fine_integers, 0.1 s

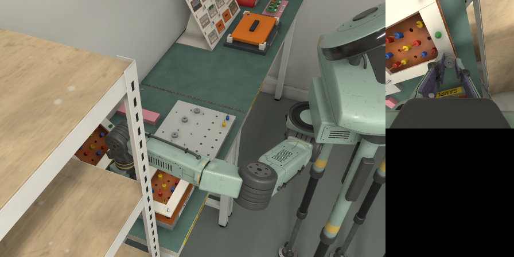R 748 176 81, 0 0 -100, 64 77 0, 22. Base. Camera 501 899 1094, 6 -71 -71, -100 -8 0
74767,17631,8065,10604,29550,-39,2246,0,0,0

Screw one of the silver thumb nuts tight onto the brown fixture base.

74768,17633,8065,16168,26917,-44,1276,-4,1,1
